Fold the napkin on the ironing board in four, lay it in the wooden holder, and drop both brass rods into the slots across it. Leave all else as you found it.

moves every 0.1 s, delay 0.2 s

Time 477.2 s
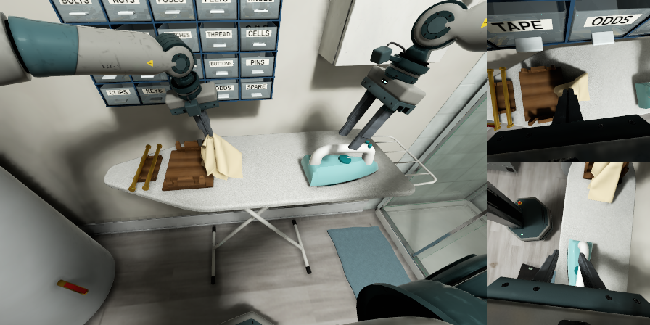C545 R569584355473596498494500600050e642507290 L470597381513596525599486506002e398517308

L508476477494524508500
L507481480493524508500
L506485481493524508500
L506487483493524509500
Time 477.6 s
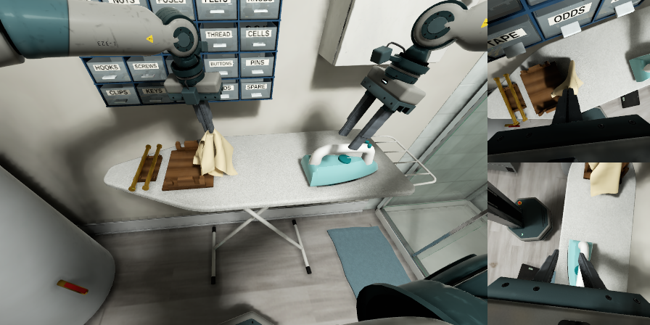C545 R569584355473596498494500600050e641507291 L473587373509598517598494482002e401512308

L505489484494524509500
L506490484494524509500
L505491485494524508500
L505492486494524508500
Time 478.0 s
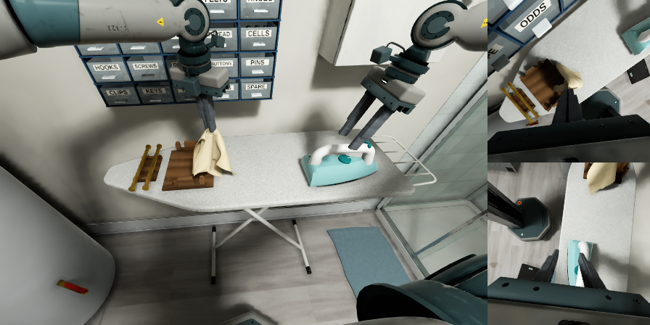C545 R569584355473596498494500600050e641507290 L475583368503600508590501456002e406511309

L504492486494524508500
L504492486494524509500
L505491486494524509500
L505491486494524509500
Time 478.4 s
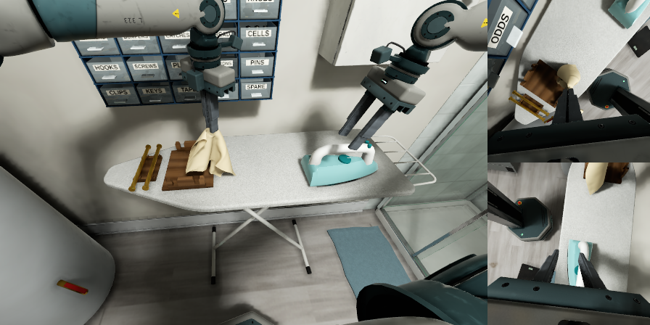C545 R569584355473596498494500600050e641507290 L477581363495600502574505433002e412510310

L505491486494524509500
L505492486493524509500
L504492486493524509500
L504492486494524508500e522494501
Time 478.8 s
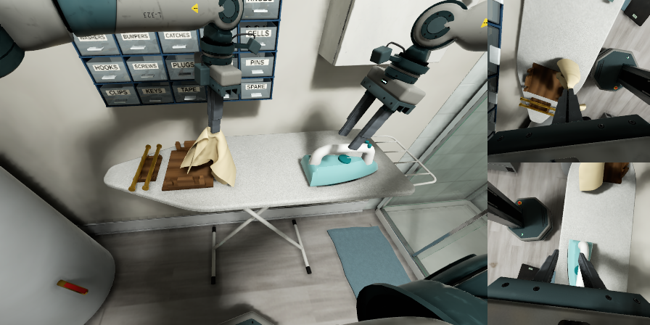C545 R569584355473596498494500600050e641507290 L478578359485599498553506415002e419509311

L504492486494523508500
L504492486494522508500
L504493488495519507500e519492498
L502495491497513505500e514493498
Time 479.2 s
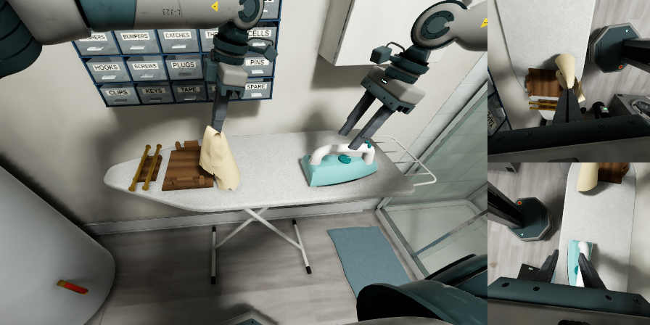C545 R569584355473596498494500600050e641507290 L480576355474597496528504404002e425507312

Le509495499
hold
hold
hold
